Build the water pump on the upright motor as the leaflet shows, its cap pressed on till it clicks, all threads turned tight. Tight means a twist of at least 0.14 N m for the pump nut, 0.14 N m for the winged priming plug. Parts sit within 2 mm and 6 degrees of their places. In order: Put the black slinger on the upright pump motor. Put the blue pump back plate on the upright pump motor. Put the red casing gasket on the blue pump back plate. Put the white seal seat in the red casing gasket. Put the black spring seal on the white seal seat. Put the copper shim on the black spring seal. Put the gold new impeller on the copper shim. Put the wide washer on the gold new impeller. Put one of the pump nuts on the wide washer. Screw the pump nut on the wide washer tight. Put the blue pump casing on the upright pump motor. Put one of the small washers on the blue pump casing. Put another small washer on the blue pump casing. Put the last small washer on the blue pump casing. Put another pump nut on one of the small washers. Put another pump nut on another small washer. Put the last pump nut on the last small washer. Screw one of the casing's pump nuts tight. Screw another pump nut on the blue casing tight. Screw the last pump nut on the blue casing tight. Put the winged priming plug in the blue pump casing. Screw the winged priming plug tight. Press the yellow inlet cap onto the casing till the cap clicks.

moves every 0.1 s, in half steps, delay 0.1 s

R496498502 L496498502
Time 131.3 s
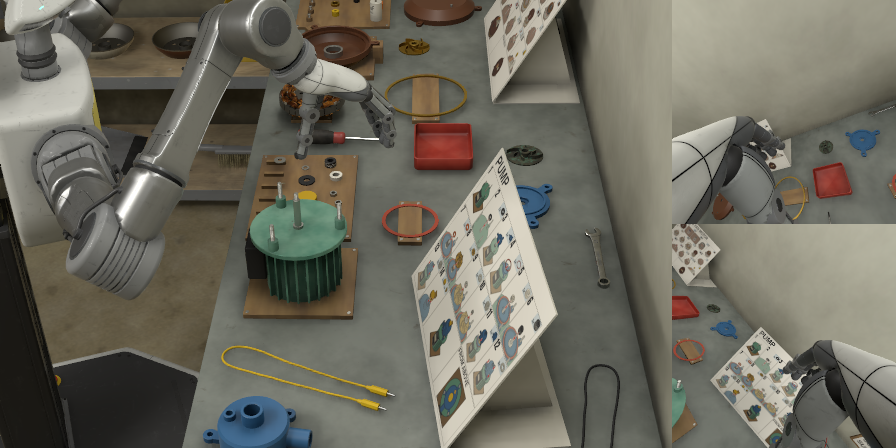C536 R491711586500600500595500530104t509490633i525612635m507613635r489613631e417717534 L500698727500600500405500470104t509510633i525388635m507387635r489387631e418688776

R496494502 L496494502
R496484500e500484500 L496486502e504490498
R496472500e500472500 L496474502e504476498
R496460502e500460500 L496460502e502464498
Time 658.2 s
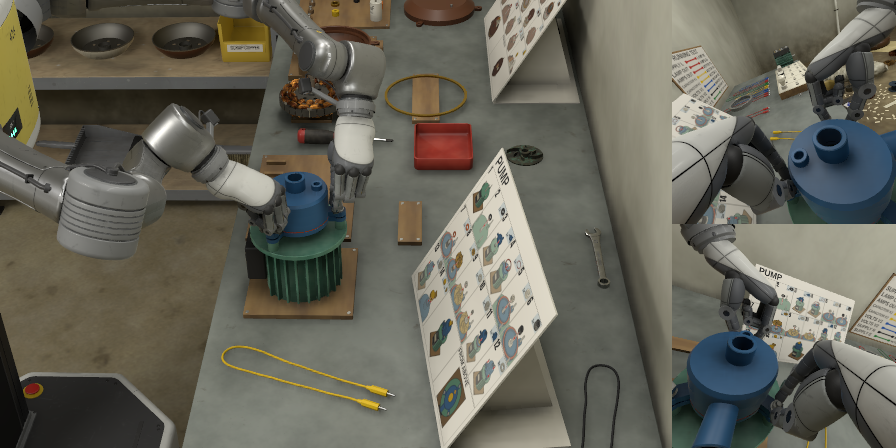C536 R459771618513597518590496456000t517540634i525561636m507548572r489545565e417702534 L486771633479598495492503600000t517457633i517439634m507452572r489455564e442714728

R502502506500510500500t503525490i497475488m500500499 L504502502500510500500t503476489i505523489r500500499
Rt504526489i499473487m500500499r500501499 Lt503475489i505524489m500500499
Rt504528489 Lt503475488i505525488m500500499
R496504494t504528488i505473487m500500499 L504502502500498498500t503474487i505526487r500499499
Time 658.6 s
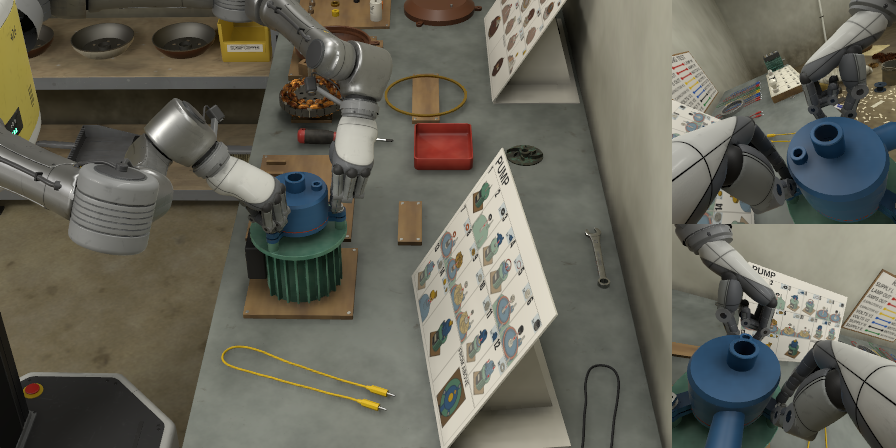C536 R460771619514597518589496454000t517540634i517561635m507548571r489545563e418702536 L486771633478597495495504600000t518456633i517438634m507452571r489455563e442714726

Rt504529487i505472486r500500499 Lt503473487i505527486m500500499
Rt505529487i506471486m500500499 Lt503472486i505528485m500500499
Rt504530486i505470484 Lt503472486i505529485m500500499r500500499
Rt503519493i503481492 L506502500t502482492i502518492
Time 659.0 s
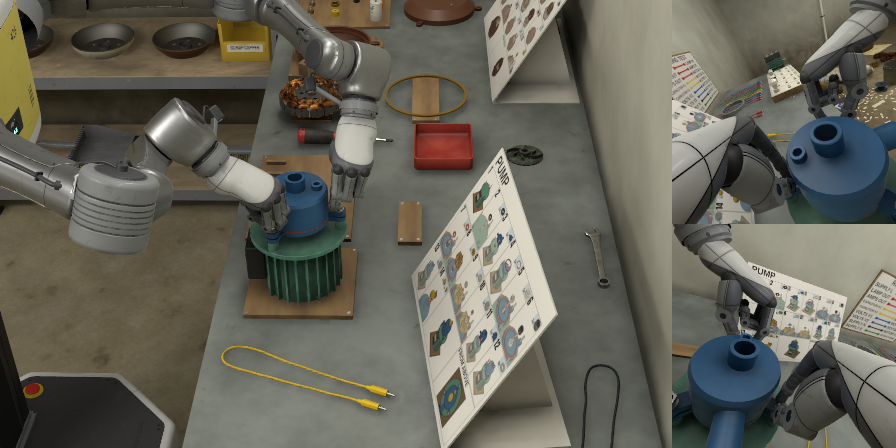C536 R460771619514597518589496454000t517540634i518561635m507548571r489545563e418702536 L486771633478597495495504600000t518455633i519439634m507452570r489454562e442714727

Rt500503499i500497499 Lt500497499i500503499r500500501
Rt500499500i499501500m500500501 L506502500t500501500i500499500m500500501r500500501
Rt500499500i498501500r500500501
Rt500499500i499500500 Lt500501500i500500499
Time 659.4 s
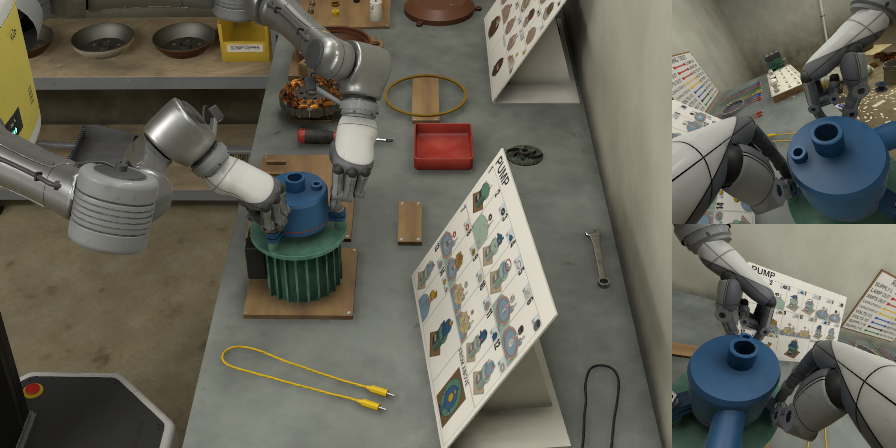C536 R459771619514597518589496454001t517538634i519563636m507548571r489545563e418702536 L486771633478598495495504600000t517457633i519436635m507452571r489454562e442714727

Ri499500500 Lt500501500i500499500
Rt499496500i499503500 Lt500504500i500497500
Rt499495500i498505499m500500502r500499503 Li499496500
Rt499495500i498505499m500501504r500499505 Lt500503500i500497500
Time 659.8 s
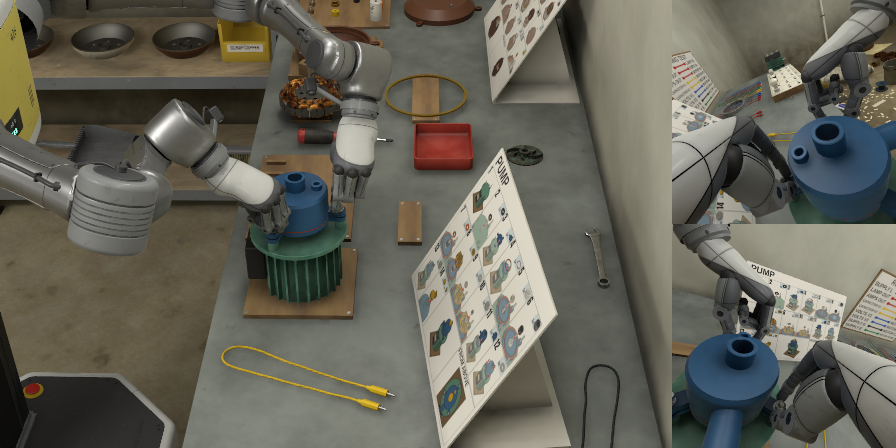C536 R459772618513597518589496454008t516533634i517567635m507548573r489545565e418702536 L487771633479598495495503600002t517461633i518433634m507452571r489454562e442714726

Rt499496500i498504499m500501504r500499505 Li500499500
R498496502500496500500i499501500m500501504r500499504 L498498500500510500500i500502500
R498494502500486500500t500501500r500499503 L498496500500536500500i500503500
R500492500500480500500 L498494498500546500500
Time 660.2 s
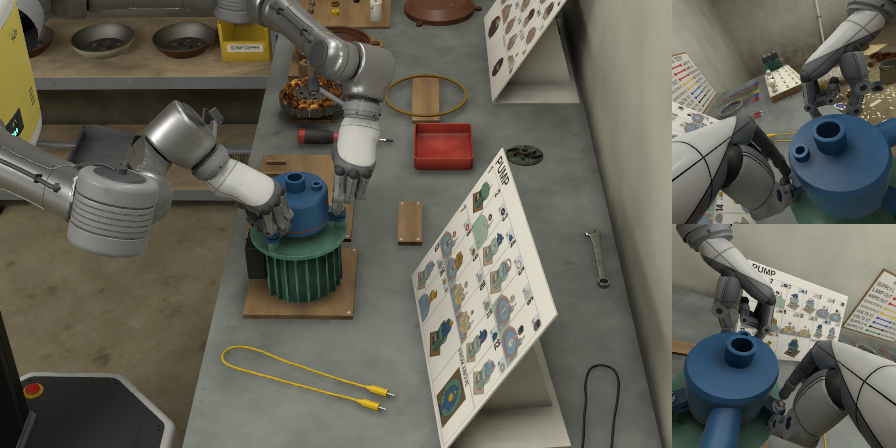C536 R459771618513597519590496458012t515531634i516570635m507549577r489543570e417702534 L487771633478598498505503600002t517462633i518434635m507452571r489454562e443715722

Ri500499500m500500502 L498494496500530500500i500502500
L496494498500512500500t500499500
L496496502t501497499
Rm499499501
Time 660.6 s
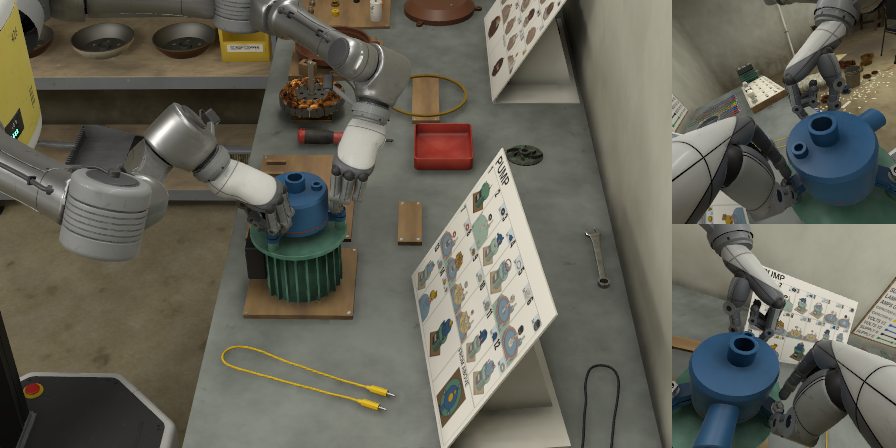C536 R459771618511597519593497463010t516532634i516569635m507549579r489543571e416701533 L487771633478598501519504598002t517462633i518435635m507452571r489454562e443715717

Lt501496499
hold
Rm500499501 L500498498
L502498498t501496499
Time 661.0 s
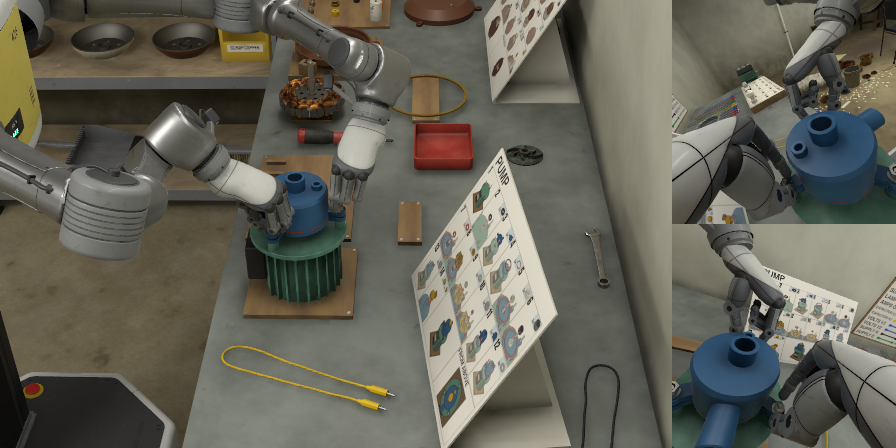C536 R459771618511597519593497463010t516532634i516569635m506548580r489543571e416701533 L487771633478598501519504598002t517462633i518435635m507452571r489454562e443715716

L502498498
L500498498t501495499
hold
Lt501494499
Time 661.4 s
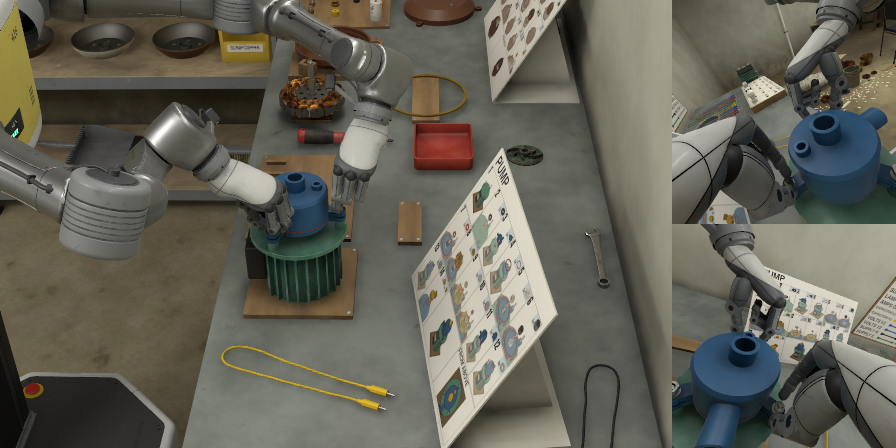C536 R460771618511597519593497463009t516532634i516569635m507547580r489543571e416701533 L488771633478598501519503598002t516462633i518435635m507452571r489454562e443715715

Lt501494498
Lt501493498
R496500500500526500500 L498498498500512500500
R494500502498556500500e547514555 L498500498500528498500i500501499
R494500504498574500500t500503499i500498499 L496500496500538498500t501493497
R496500504498578500500t500500501i500501500e551522581 L496500496500540500500
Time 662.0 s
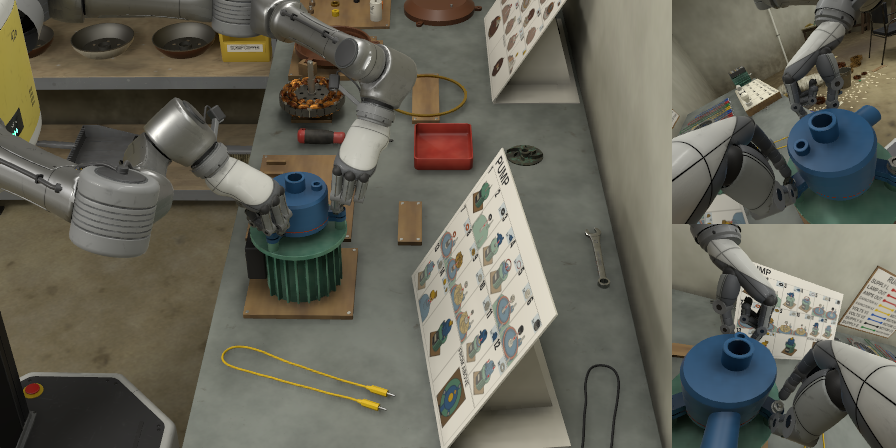C536 R459771618517597515576497435009t516533634i516568635m507547580r489543571e422704542 L488771633479598504535503594001t517461633i518435634m507452571r489454562e443715707

R494500504498554500500t500502500i500499500 L496498496500528500500t501493498
R496498502496524500500t500506499i501495499m500500498r500500499 Lt500498500i498498500m500501509r500503509
Rt501508498i501492499m500500497r500501498 Lt501486496i501512496m500501507r500502507
Rt500506498i500494499m500500497r500501497 Lt503473488i504526488m500500502r500501502
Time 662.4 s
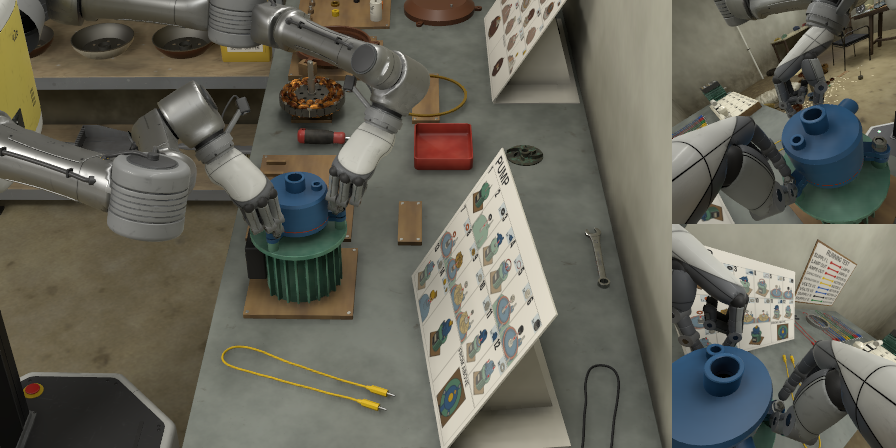C536 R459771618520598509557496418003t516536634i517564634m507547578r489544570e427706549 L488771632480598507546504589000t517461633i518436634m507453577r489457569e443714700

R498498500t500505498i500497499 Lt504466483i506532484m500500497
Rt500505499i500496499 Lt504466483m500500497r500500497
R498500500t500505499 Lt504466483m500500497r500499497
Rt500506499i501495499m500500499 L496500500t504466482m500500497r500499497
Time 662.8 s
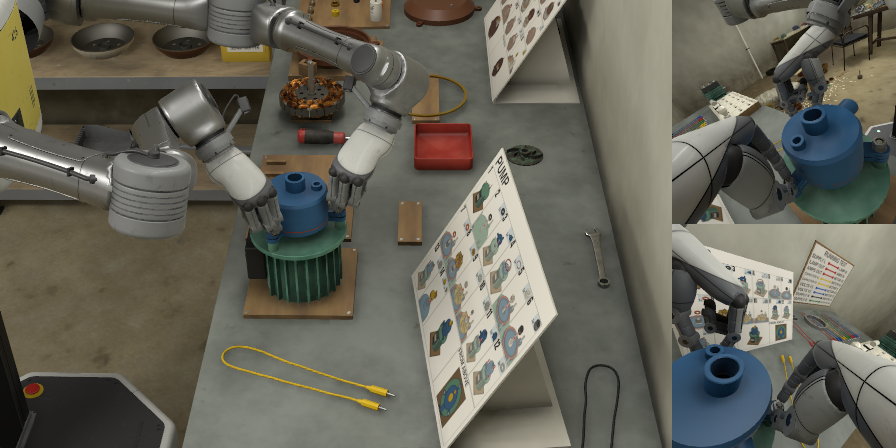C536 R459771618520598509557496418002t516537633i517563634m507547577r489544568e427706549 L488771632480598507546503589000t517460633i517438633m507453574r489456566e443714700

R498502500t500508498i501494498 L496502500t504465482m500500497r500499497
Rt500509498i501492498m500500499r500500499 Lt504466482m500500497r500499497
R498504500t500510497i501491497m500500499 L496502498t504466483m500500497r500499497
Rt501511497i502490497 Lt504466483m500499497
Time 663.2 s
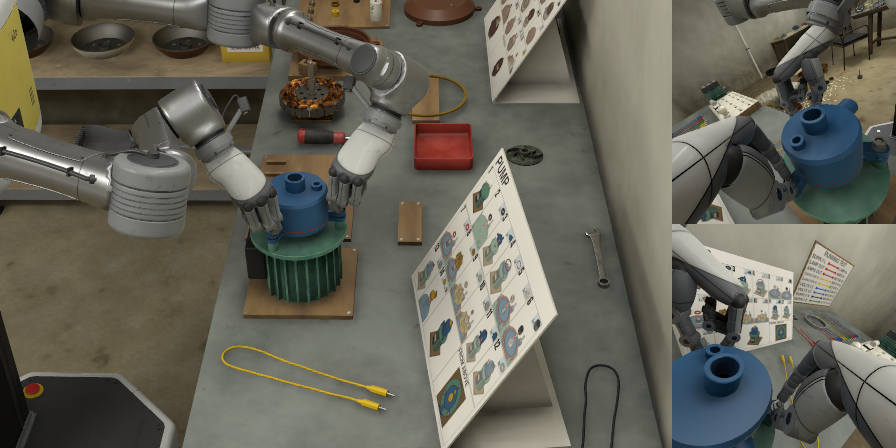C536 R459771618520598509557496418001t517538634i517563635m507547576r489544567e427706549 L488771632480598507546503589000t517460633i517438633m507453570r489454561e443714699

Rt500512496i502488496m500500499r500500499 Lt504466483r500499499
Rt500513496i502487495m500500499 Lt504466482
Rt501514496i502486495r500500499 Lt504466482
Rt501515495i503485494m500500499 Lt504466482
R498502500500506500500t501516495i503484494m500500499r500500499 L496502498500506500500t504466482
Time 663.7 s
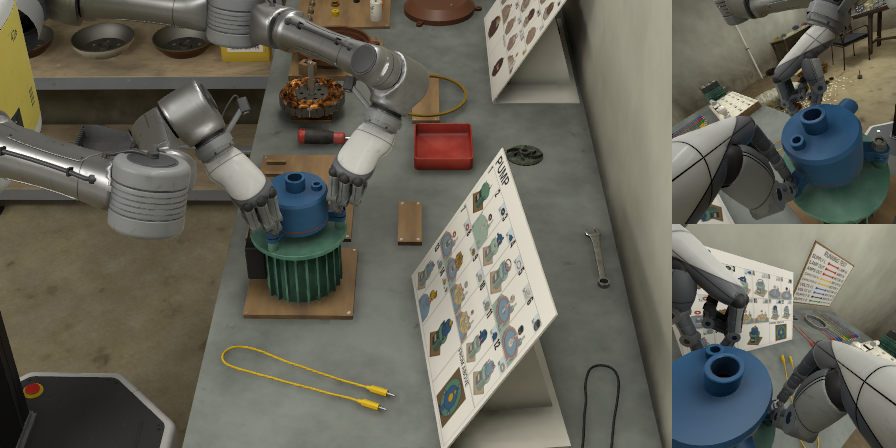C536 R459771618520598509557496418000t517539634i518562635m507547575r489544566e427706549 L488771632480598507546503589000t517460633i517438633m507452568r489453560e443714699

R498502500500512500500t501517494i503483493m500500498 L496502498500512500500t504466483
R500502502500516500500t501518493i502482492r500501499 L496502498500516500500t504466483
R498502502500516500500t501520493i502481492 L494502498500518500500t503467483
R498502500500512500500t501520492i503480491 L494502498500512500500t503466483i506531484
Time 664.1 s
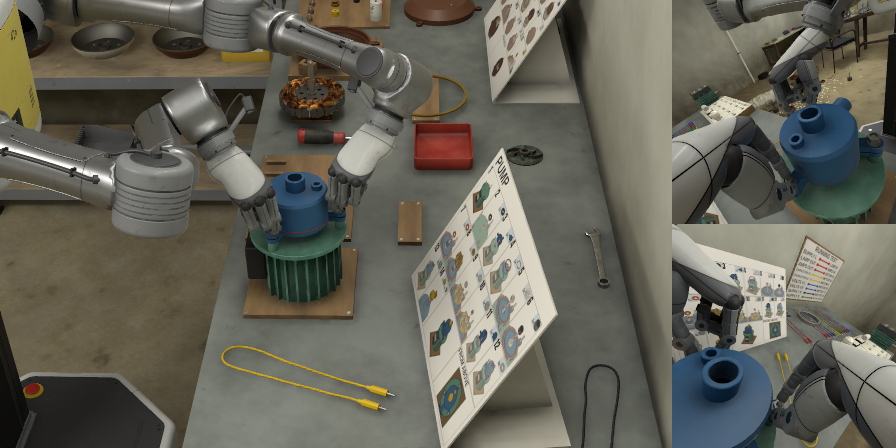C536 R459771618521598507549496413000t517539634i517562634m507547573r489545565e428707552 L488771632480598509555504584000t517460633i517437634m507452568r489453560e442713691

Rt501521492i504479491m500500499r500500499 Lt503467483
Rt501523491i504478490 Lt503467483
Rt502524491i505477490r500500499 Lt503467483
Rt502524490i503476489m500501499 Lt503466483
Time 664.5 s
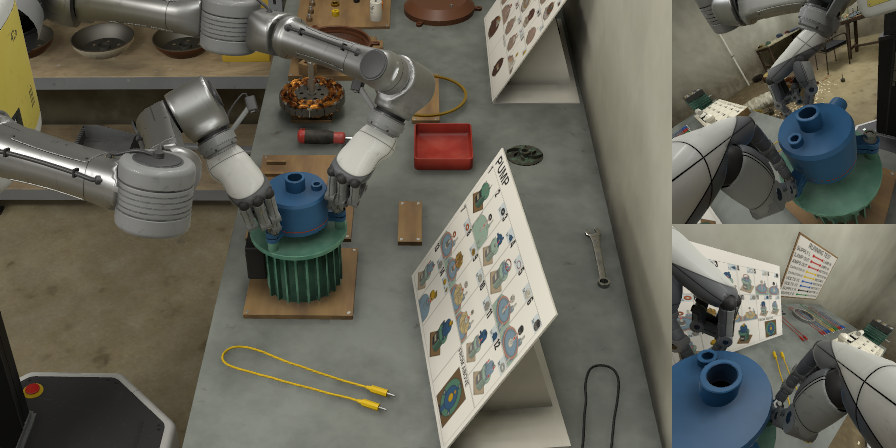C536 R459771618521598507547496412000t517539634i517562634m507547572r489545564e428708552 L488771632481598509556503583000t517460633i517437634m507452568r489453560e441713689

Rt502525489i502475488r500500499 L494502498500502500500t503466483
Rt502527489i505474488 Lt503467483
R498504500500506500500t502528488i505473487m500500499e502496508 L504492496498506496500t503467483e485496448
R500504502500512500500t502528487i505472486r500501499e506490518 L498498498500512498500t503467483e471496414
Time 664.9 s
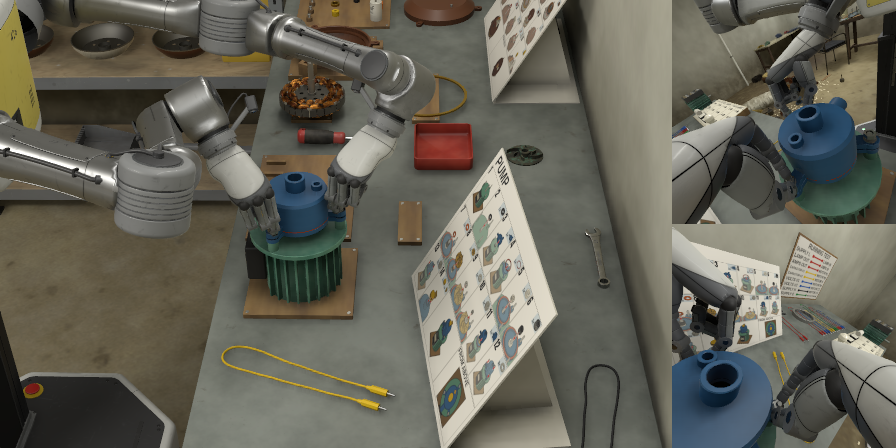C536 R459771618521598506545496411000t517539634i518562634m507548571r489545563e428707553 L490770631482598508559504581000t519449629i519443632m507452568r489453560e440712685

R500502500500516500500t503529487i505471486m500500499 L484508502502512502500t503471486i506531484e475500422
R502504500500516500500t503531486i505471485m500500499e504522506 L480512506t502477488e489510464
Rt504533485r500500499 L482514510502504502500t497512505i498491503m500501506r500502505
R502504502500506500500t504535484i506472485m500500499 Lt498508505i499494503m499501512r500503511
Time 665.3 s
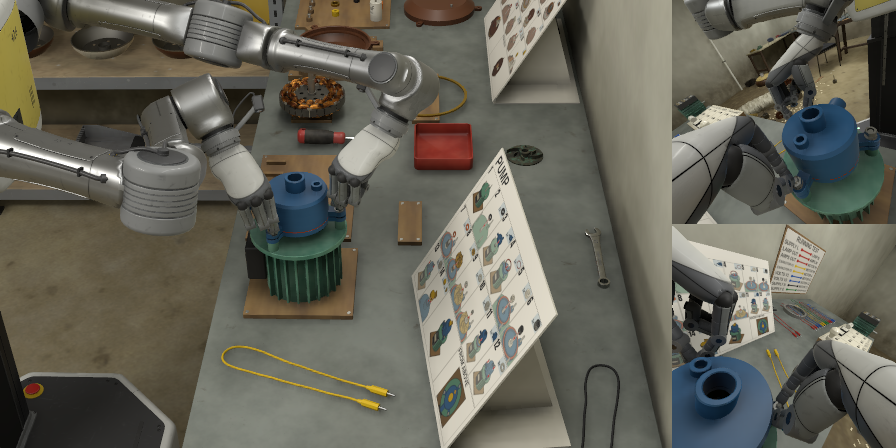C536 R459771618521598505538497407001t516537634i518560634m507548570r489546562e429708555 L489770631482598510562504578000t519451630i518442633m507452569r489454562e437711675

Rt504536483i506471484 Li499498502
R502504502498502500500t504537482i506470483
Rt504538482i506469483m500500499r500501499 Lt499504502i500505500
Rt504538481i506469482 Lt499503502i500505500
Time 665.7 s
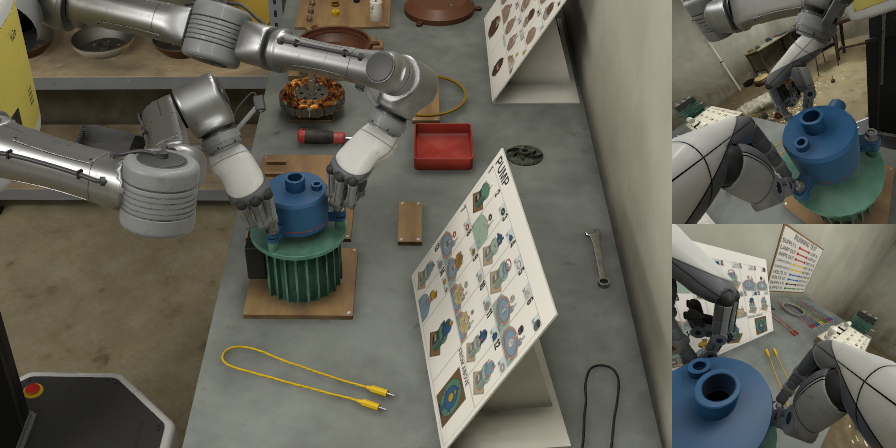C536 R459771618521598505537497407000t516537634i518560634m507548569r489546561e429709555 L489769630483598510563503578000t518453632i517439636m506453580r489456571e437711675

Rt505538481 Li501506500
Rt504533485i505473485 Lt498508502i500502499
Rt501514495i501488495 L490516514502492504500t498513502i500496499e509540538
R502502502t500499500i501500500 L490510514502484504500t497519502i499491499e515568582
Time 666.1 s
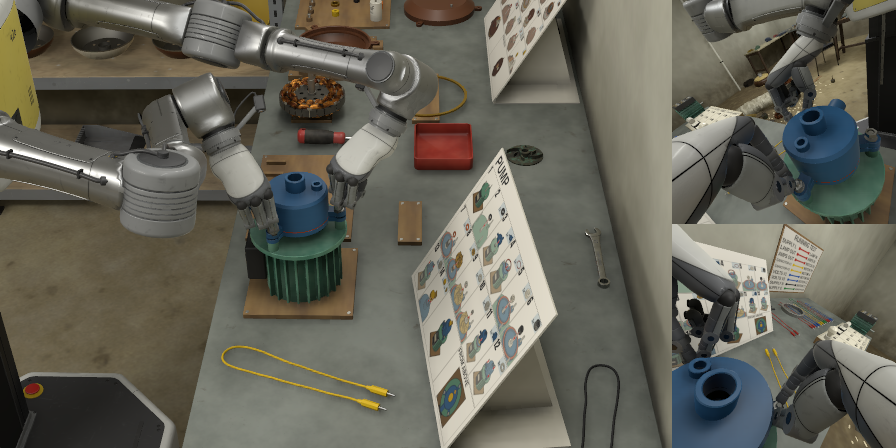C536 R459771618521598505537497407001t516537634i518560634m507548568r489547561e429709555 L489769630482598510562503579000t518454632i517440637m506453580r489456571e438713678

R500500504500498500500i501501500 L490502518500470502500t496521502i498488500e522578612
R498498504500492500500e498482496 L492496514500458500500t496521502i499494499e512562612
R498498500500462498500t500499500i500500499e490458474 L492490508498452500500t500503500e508546596
R498498496500424498500t500497500i500500499 L492494504498454502500t501495500e497538578
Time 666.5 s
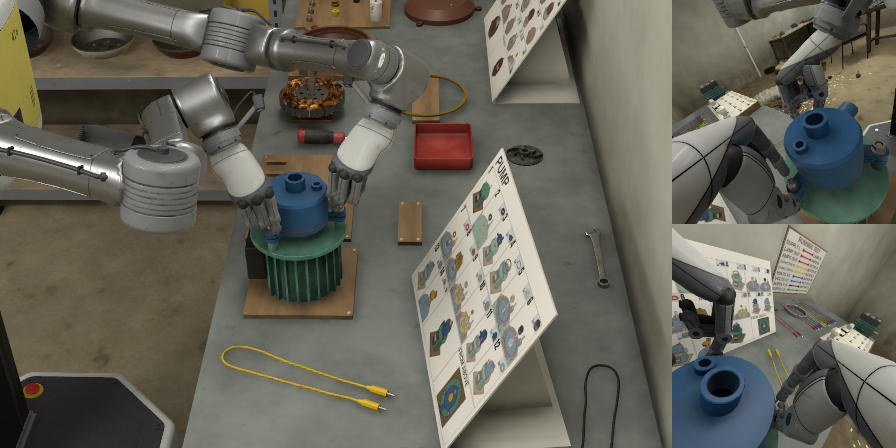C536 R459771619521598507547496412004t516536634i518563634m507548568r489547560e428705553 L488768632480598507539502592016t514475634i516432635m506453580r489456571e441727701

R498498494500398500500t499496500i499501499e444476401 L492498502498468502500t501493500i500499500
R498498494500392500500t499496500 L496498500498484502500
R498496496500424498500t500499500
R498498498502466498500 Lt500499500
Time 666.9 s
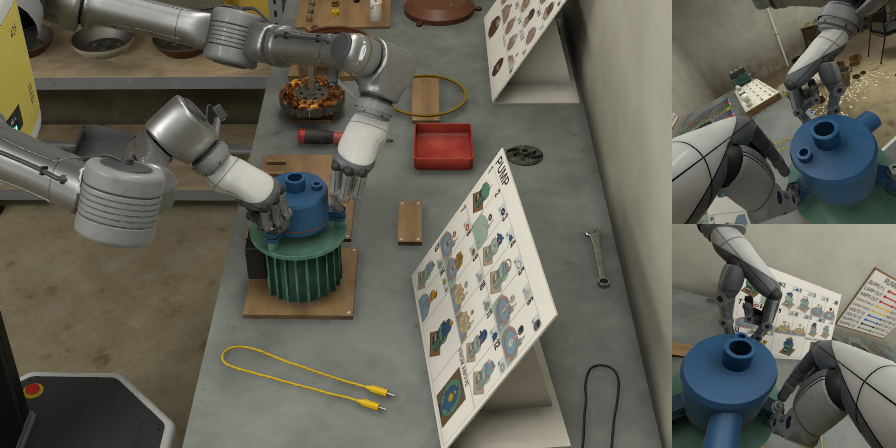C536 R459771617512598517593496462008t516532634i518565634m507548568r489547560e417700535 L488768632478598503525502597009t515468634i517432635m506453580r489456571e440730707

L498500504
R498498504i500499500
R496498502500500500500
hold
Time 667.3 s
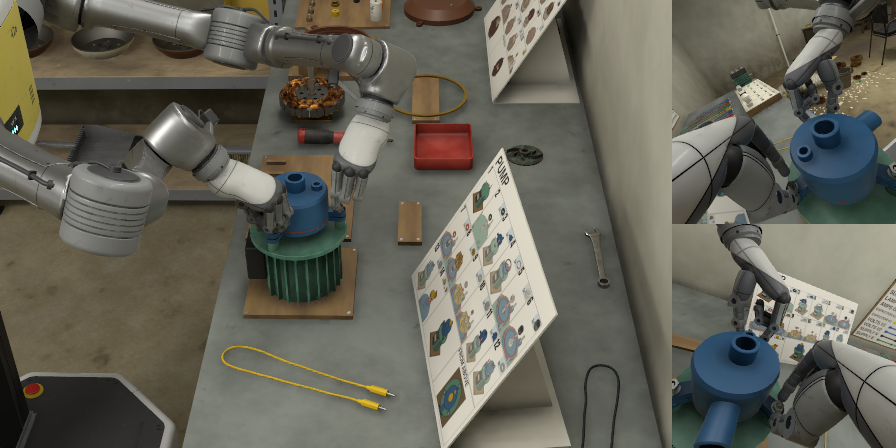C536 R459771618511598518593496464008t516533634i517565634m507548568r489547560e416700533 L488768632478598503525503597009t516468634i517432635m506453580r489456571e440730707

R500500502500484500500i501499500
R502502504502446502500
R502500502502428502500e449478447
R500498498502450500500
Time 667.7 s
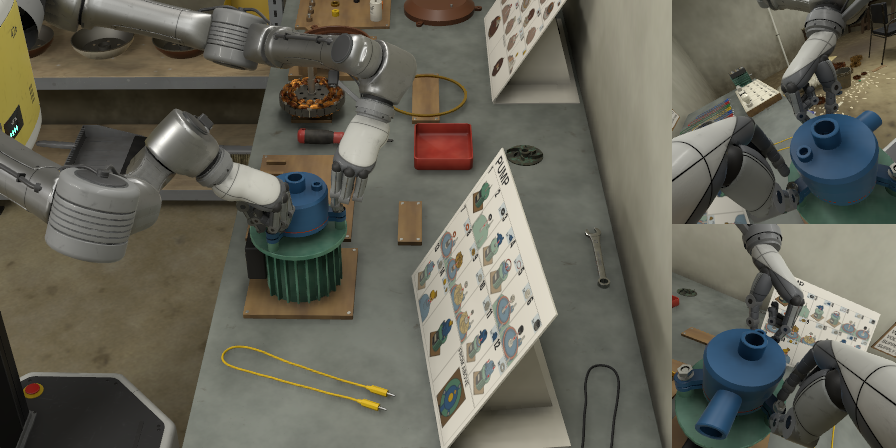C536 R460771618503598521600497498008t516533634i518565634m507548568r489547560e410697527 L488768632478598503525503597009t516468634i517432635m506453580r489456571e440730707

Rt500501501i498503502m500499512r500497511
Rt500504501i498501502
Ri499499501
Rt501506500i499500500
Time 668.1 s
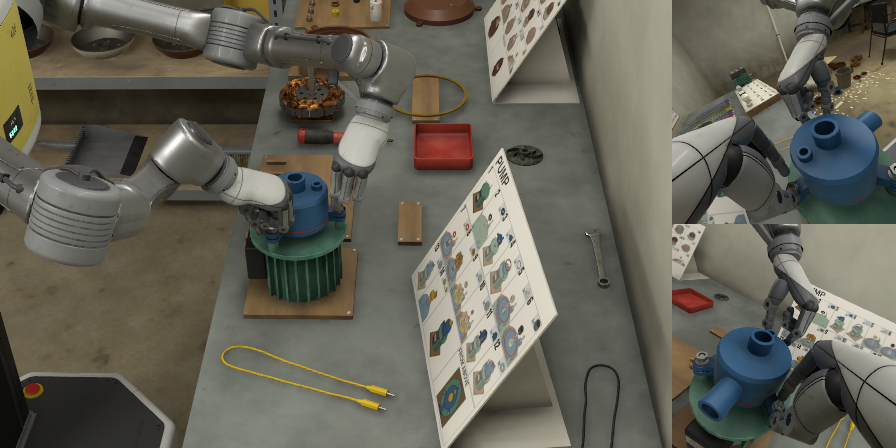C536 R460771618503598522600497501006t516535635i517566636m507547580r489544571e408697525 L488768632478598503525503597009t516468634i517432635m506453580r489456571e440730707

Rt501506498i501494498
Rt501508497i502491497m500500499r500500498
Rt501508497i502490497m500500498
Rt501507498i501493498m500500497r500500498
R498502502t501507498i501493498r500500498
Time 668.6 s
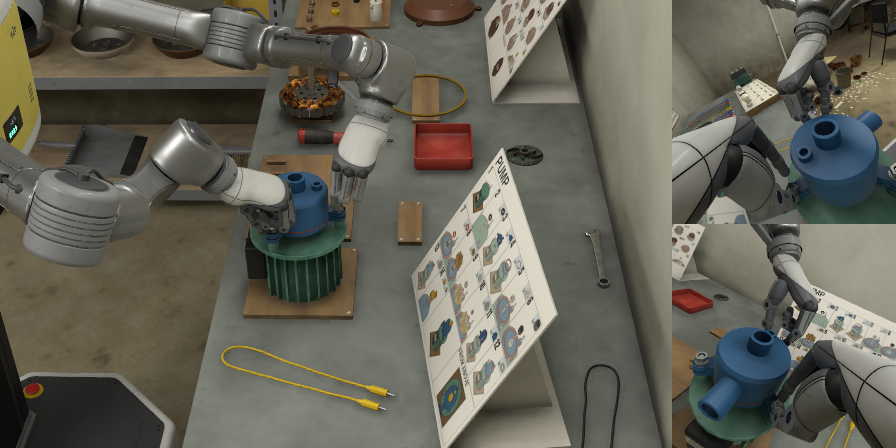C536 R460771618503598522600497501001t516538634i517563635m507547578r489544569e408697525 L488768632478598503525503597009t516468634i517432635m506453580r489456571e440730707

Rt501509498i501492498m500500498
R498504502t501510498i501491498
Rt501511497i501490497m500500498r500500499
R498504502500502500500t501512496i502489496
R498504502500508500500t501514496i502487496r500500499
R496504502500514500500t501515495i502486495m500500499r500501499
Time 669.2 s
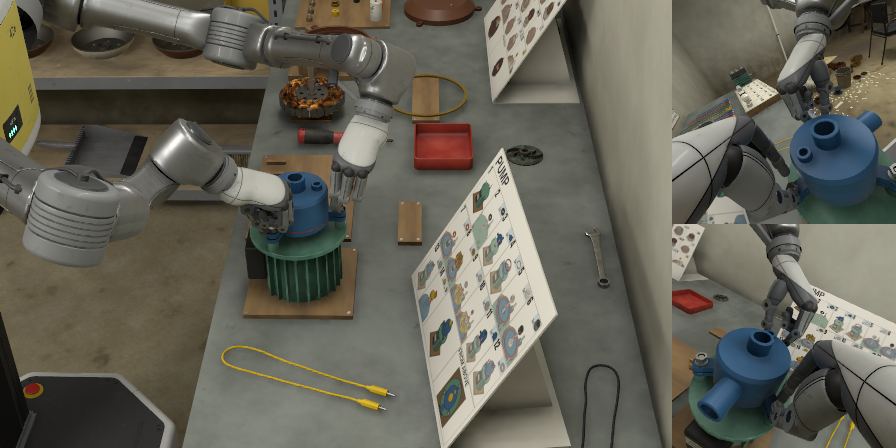C536 R460771618503597522600497500001t517538634i517563635m507547575r489544567e408697525 L488768632478598503525503597009t516468634i517432635m506453580r489456571e440730707

R496504504498516500500t501516495r500501499
R496504504498516500500t502517494i503484494m500500499r500500499
R496504504498516500500t502518494i503483494r500500499
R496504502500518500500t502519493i503482493m500500499
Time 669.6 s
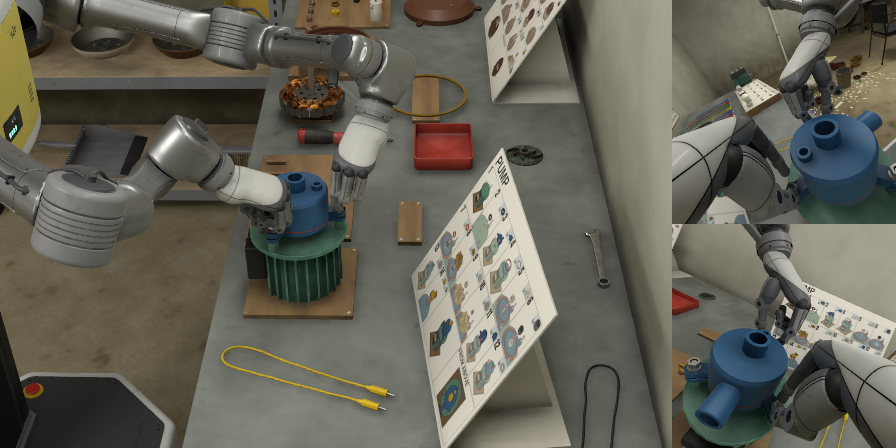C536 R459771618507598521599496487000t517538634i518562635m507547574r489544566e410699527 L488768632478598503525503597009t516468634i517432635m506453580r489456571e440730707

R496504502500518502500t502520493i503481493m500500499r500500499
R496504504500516502500t502521492i503480492m500500498
R496504504498516500500t502522491i503479491r500500499e518504518
R496504504498514500500t503523491i504478491
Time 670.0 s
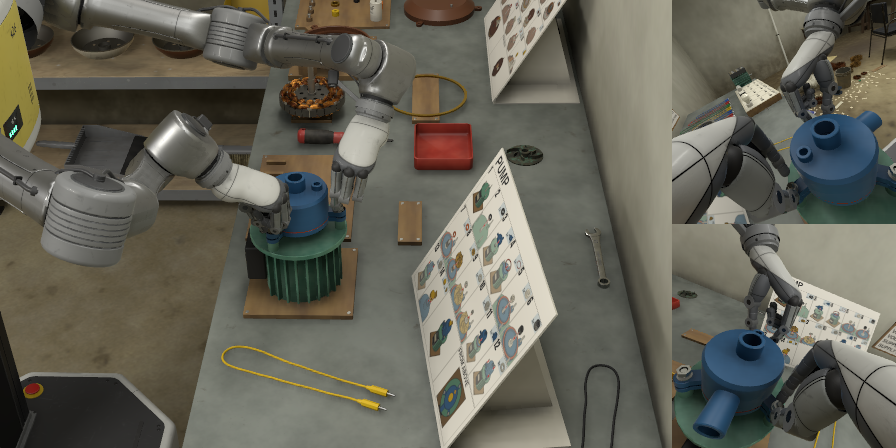C536 R459771618509597521597496476000t517538634i517562635m507547573r489544565e413700529 L488768632478598503525503597009t516468634i517432635m506453580r489456571e440730707

Rt503525490i505477490r500501499
R498504502500504500500t503525490i503476489
Rt503526490i499475488m500500499
Rt504528488i505474488r500500499
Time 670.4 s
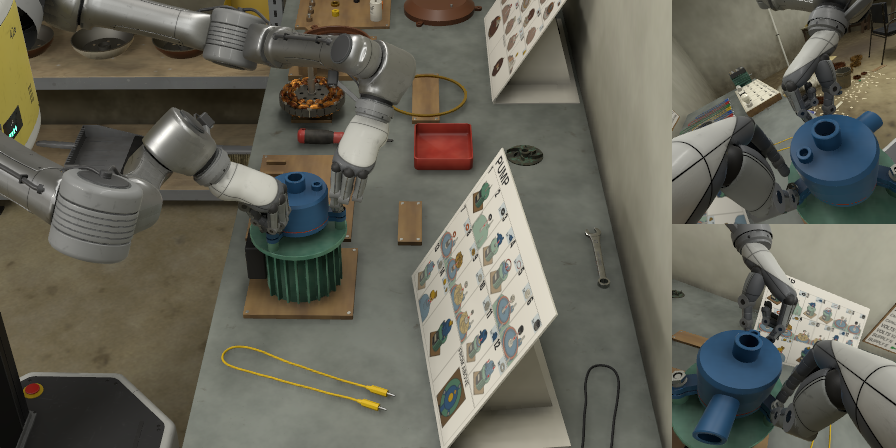C536 R459771618510597520596496472000t517539634i520562635m507547572r489545564e413700530 L488768632478598503525503597009t516468634i517432635m506453580r489456571e440730707

R498504504t504529488i503474487
R498504504498502502500t504529487i503472486m500501499r500500499
R498504502498508502500t504530486
R496504502500514500500t505532485i506471485r500500499
